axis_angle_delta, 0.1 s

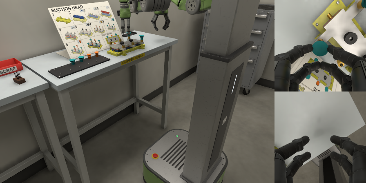R 450 -279 956, 0 0 -100, -59 -81 0, 40, tips 19 -28 147, 18 28 147, -18 28 146, -18 -28 147. L 569 -64 950, 0 0 -100, -70 71 0, 24, tips 18 20 147, 18 -21 147, -18 -5 142, -18 6 142. Base. Camera -385 821 1258, 60 -62 -51, -72 -69 -2

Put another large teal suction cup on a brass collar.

right position: 0.0 0.0 0.0; rotation: -1.00 0.09 -0.02 0.1; gripper: 4.0; thumb: 0.0 -0.1 0.0; index: 0.0 0.1 0.0; middle: 0.0 0.0 0.0; ring: 0.0 0.0 0.0
left position: 0.0 0.0 -0.1; rotation: -0.14 0.99 0.06 0.1; gripper: 1.1; thumb: 0.0 -0.2 -0.1; index: 0.0 0.4 -0.1; middle: 0.0 0.1 0.0; ring: 0.0 -0.1 0.0
base: 0.0 0.0 0.0
